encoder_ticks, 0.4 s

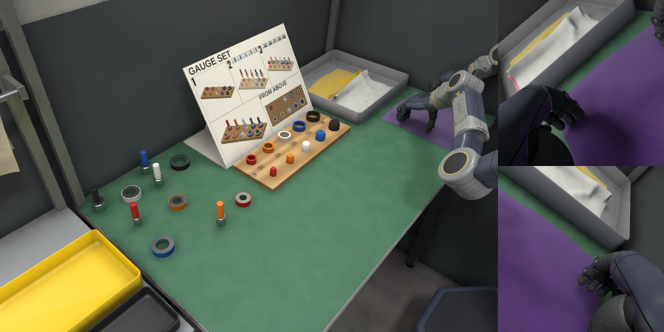R joints -21 21 49 99 2 -78 -27, 510 -302 865, 3 1 -100, 100 -5 3, 70, tips 15 4 124, 21 89 125, 4 89 125, -13 89 122, -28 91 108. L joints -4 45 -61 75 12 -68 54, 520 -123 865, 1 -13 -99, -97 24 -4, 70, tips 15 -4 124, 21 -89 125, 4 -89 125, -12 -90 122, -27 -88 109. Torso joints 605. Base. Camera 193 1034 1602, 51 -56 -65, -74 -67 0
1805,2283,2607,3175,2069,1163,1736,70,15,4,124,21,89,125,4,89,125,-13,89,122,-28,91,108,2002,2559,1353,2901,2186,1272,2666,70,15,-4,124,21,-89,125,4,-89,125,-12,-90,122,-27,-88,109,605,0,0,2048

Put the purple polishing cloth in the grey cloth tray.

1803,2275,2608,3166,2074,1177,1737,70,15,4,124,21,89,125,4,89,125,-13,89,122,-28,92,109,2001,2553,1352,2893,2181,1283,2667,70,15,-4,124,21,-89,125,4,-89,125,-12,-90,122,-27,-92,108,605,0,0,2048
